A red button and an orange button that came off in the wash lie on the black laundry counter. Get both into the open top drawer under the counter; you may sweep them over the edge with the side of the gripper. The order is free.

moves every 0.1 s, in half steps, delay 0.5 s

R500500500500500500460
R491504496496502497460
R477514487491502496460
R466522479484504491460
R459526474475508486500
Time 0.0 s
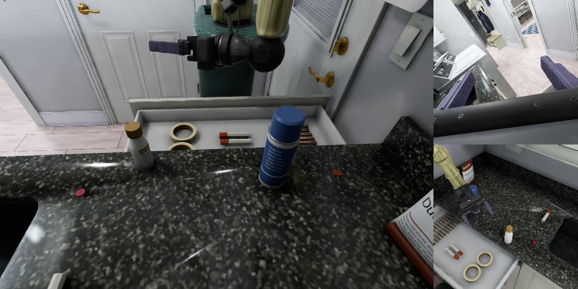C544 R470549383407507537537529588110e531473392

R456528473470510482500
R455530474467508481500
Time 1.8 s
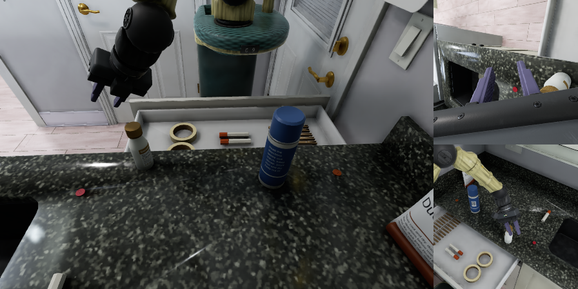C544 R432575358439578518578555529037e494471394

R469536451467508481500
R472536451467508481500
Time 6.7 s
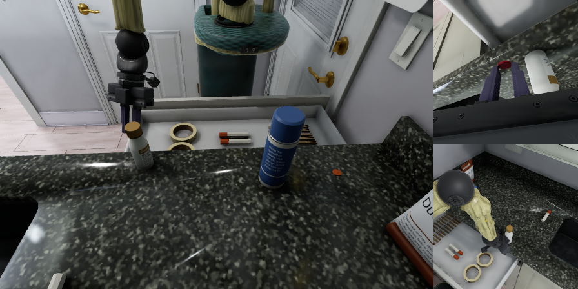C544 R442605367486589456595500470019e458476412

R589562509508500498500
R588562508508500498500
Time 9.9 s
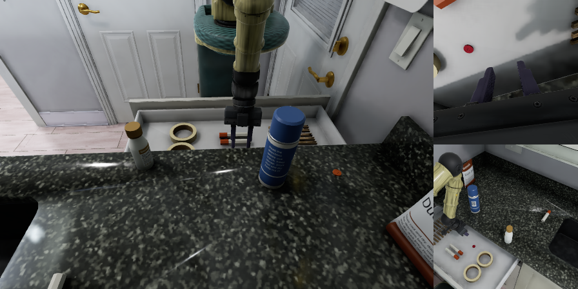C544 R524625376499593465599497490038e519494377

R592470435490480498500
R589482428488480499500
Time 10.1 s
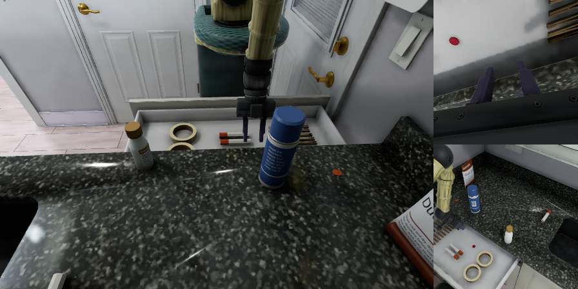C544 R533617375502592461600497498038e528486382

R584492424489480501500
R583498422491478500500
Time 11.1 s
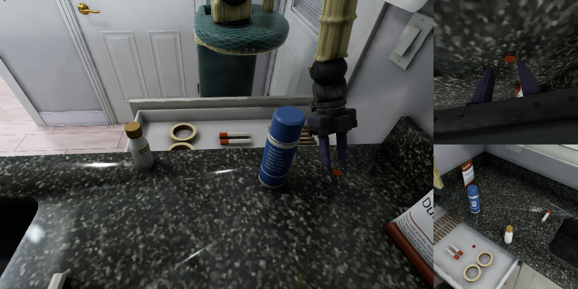C544 R578610342519584449594499533038e551484390

hold
R495504498
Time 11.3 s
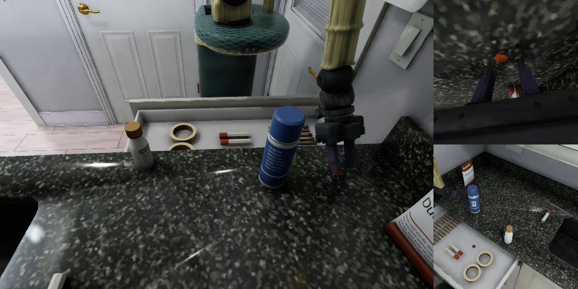C544 R582613338520583449593500536038e554489388

R491508500
R493512499
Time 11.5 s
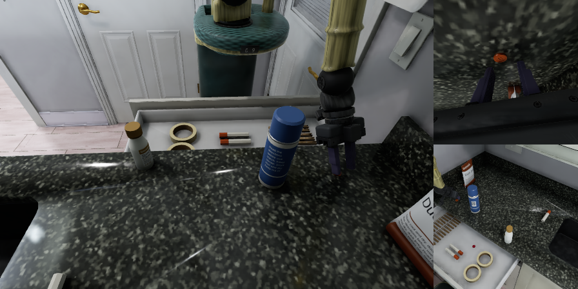C544 R582613338520583448593500536038e554489388

R496514500
R497512499
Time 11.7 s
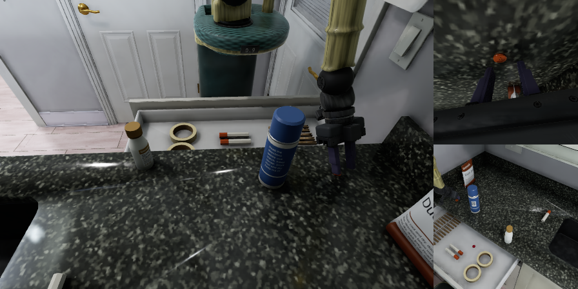C544 R582613339520583448593500536038e554489388

R500508500
R500502500
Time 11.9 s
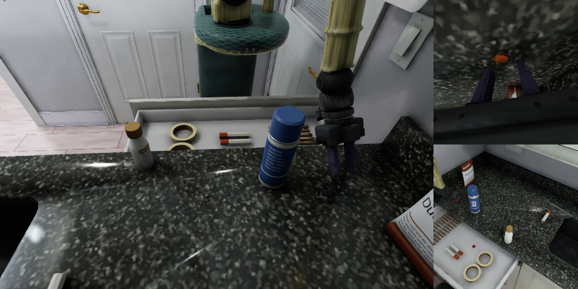C544 R581613338520583448593500536038e554490388

hold
R500500500500500500462
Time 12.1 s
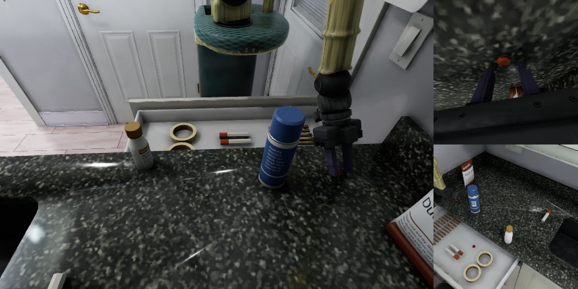C544 R580615338520583448593500536038e553491387

hold
hold
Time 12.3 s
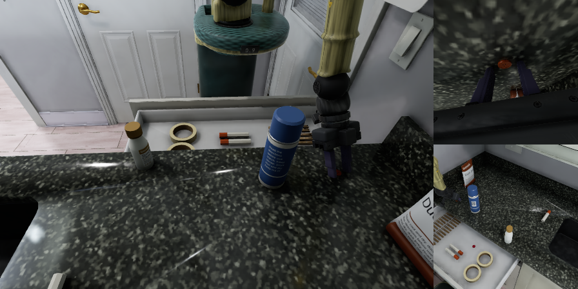C544 R580616338520583448593500536038e553492386

hold
hold
hold
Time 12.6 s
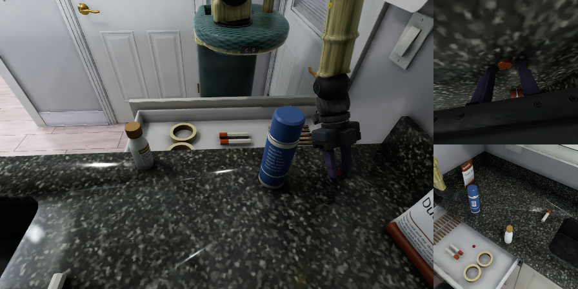C544 R580616338520583448593500536038e553492386

R489482513
R476464531
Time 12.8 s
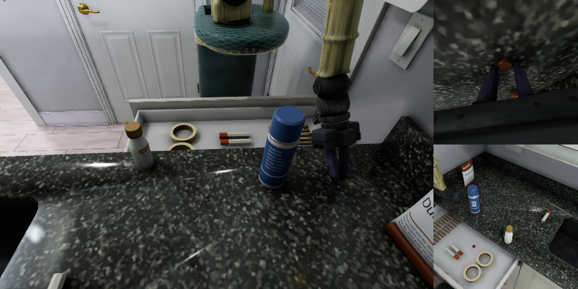C544 R580616338520583448593500536019e553492386

R462458556502498499500
R454464579503498501500e463450515
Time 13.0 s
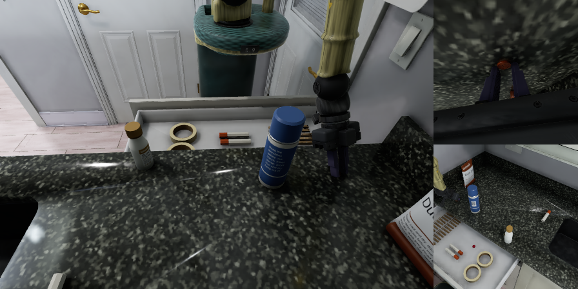C544 R580616338520583448593500536019e553492386

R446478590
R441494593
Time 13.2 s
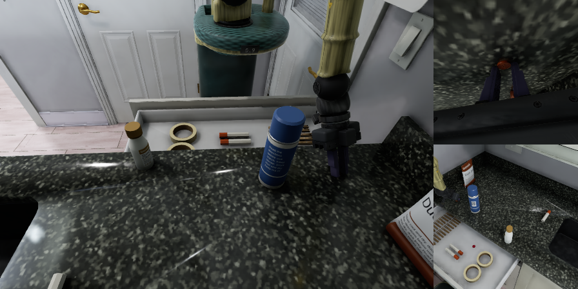C544 R580616338520583448593500536019e553492386

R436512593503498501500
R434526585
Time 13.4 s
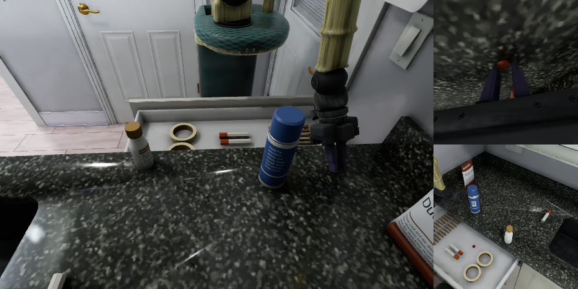C544 R577611343520583448593500536020e549485389

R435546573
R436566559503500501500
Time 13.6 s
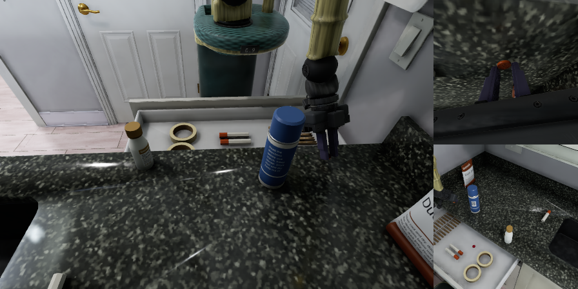C544 R573608350520584449593500537021e547482389

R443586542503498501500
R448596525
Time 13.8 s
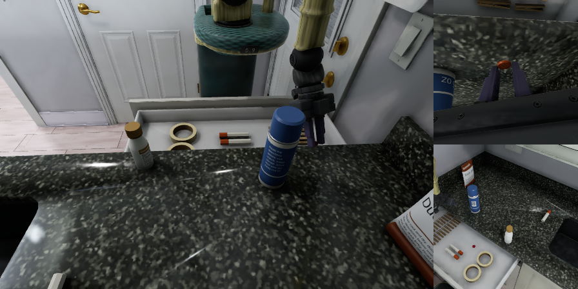C544 R565607362520584449593500537021e543481389

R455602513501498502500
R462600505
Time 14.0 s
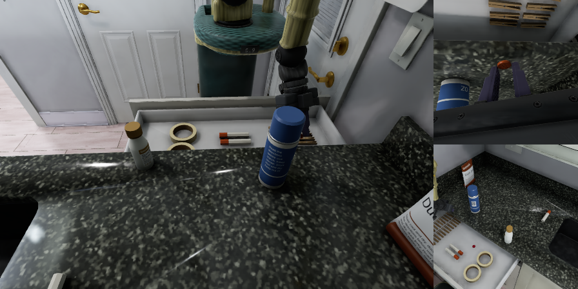C544 R559610369520584450593500538021e541483387

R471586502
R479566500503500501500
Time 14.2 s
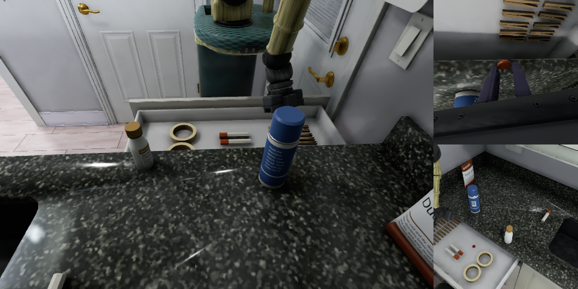C544 R551619377520585451593500538020e537498378

R486544499
R490528498
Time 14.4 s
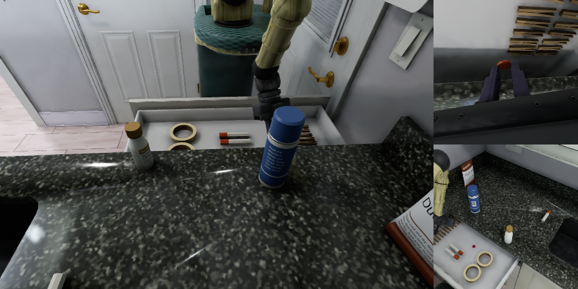C544 R546630379521585452592500539019e534512373

R496514500
hold
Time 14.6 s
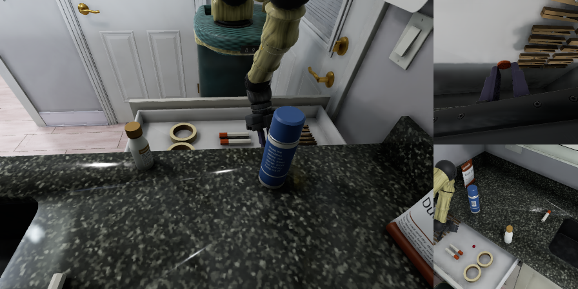C544 R542640380520585452592500539019e532523371

hold
R500500500500500500510
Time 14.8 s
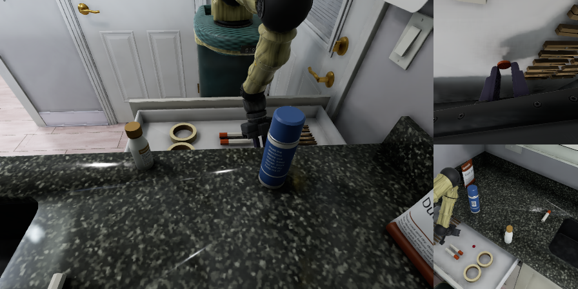C544 R540645379520586452592500539019e531526370

R500500500500500500508
hold
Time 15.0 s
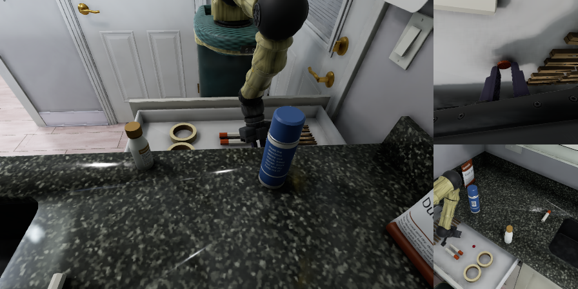C544 R539649379520586453592500539019e530529370

hold
R500494500
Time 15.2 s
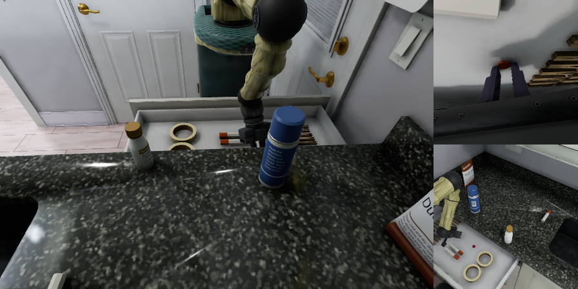C544 R539649379520586453592500539019e530530370

R501472502505500502500
R500448504511500503500
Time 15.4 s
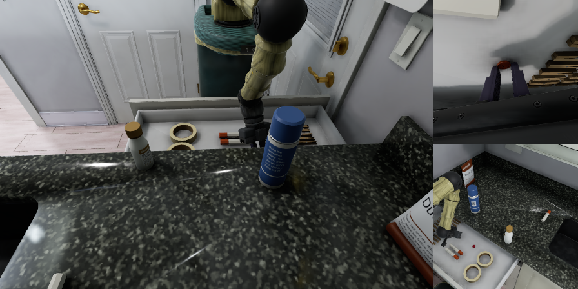C544 R539649379520586453592500539028e530530370

R500422504514500506500
R500404504518500509540
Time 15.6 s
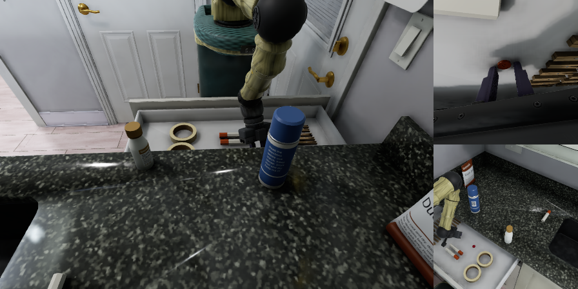C544 R539649379520586453592500539027e530530370

R501394506518500509540
R500396509518500509540
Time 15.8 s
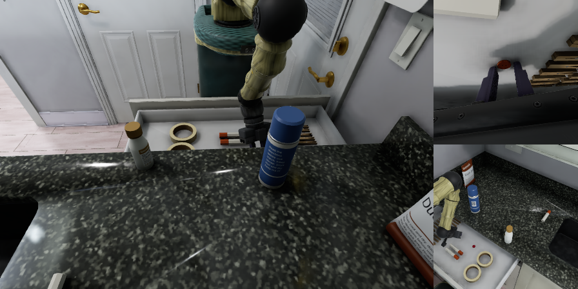C544 R539649379520586453592500539027e530530370

R498412508515500508540
R498432505512500505537
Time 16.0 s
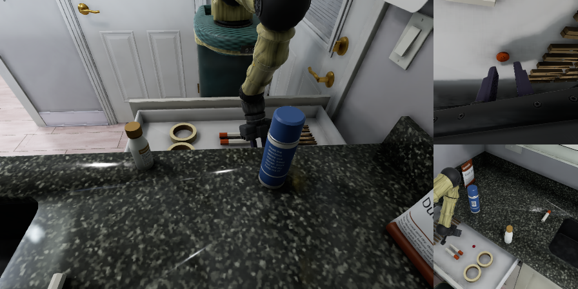C544 R539642380519589457592500539027e531515372

R499464503
R500488500
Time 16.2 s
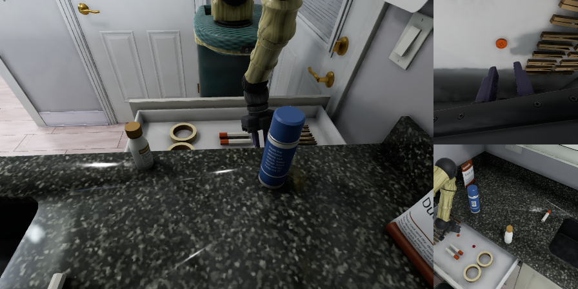C544 R539631380516592463592500539044e532499377

hold
hold
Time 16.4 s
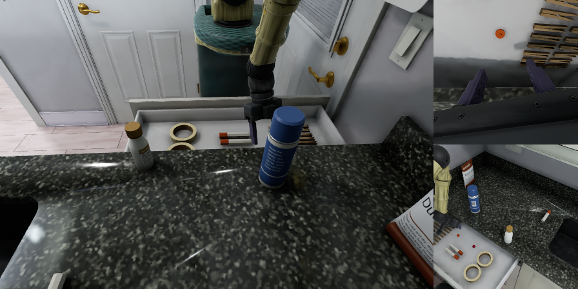C544 R539620381513594469592500539084e532485383

hold
hold
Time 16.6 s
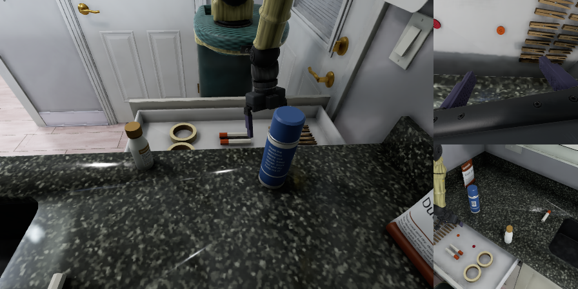C544 R539613382512595473592500539110e532479387

hold
hold
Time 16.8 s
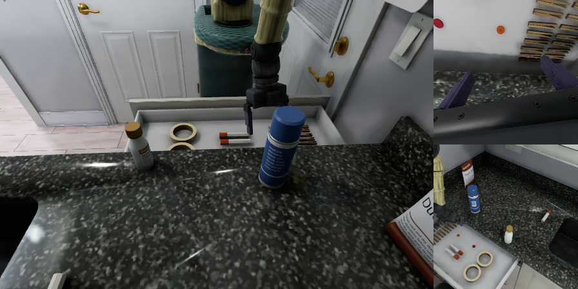C544 R539613382511596473592500539110e531479387

hold
hold
